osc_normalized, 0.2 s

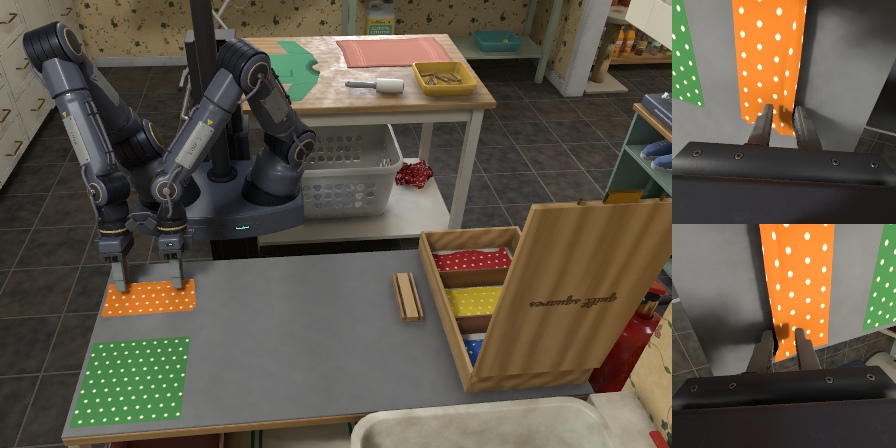R 420 -204 25, 36 0 -93, 93 0 36, 26. L 420 -79 24, 36 0 -93, -93 -1 -36, 26. Base. Camera 1396 167 946, -78 10 -62, 11 99 2

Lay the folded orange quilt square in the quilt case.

[-0.022, 0.000, 0.033, -0.004, 0.073, -0.001, 0.53, -0.021, -0.002, 0.033, 0.008, 0.083, 0.001, 0.53, 0.000, 0.000, 0.000]
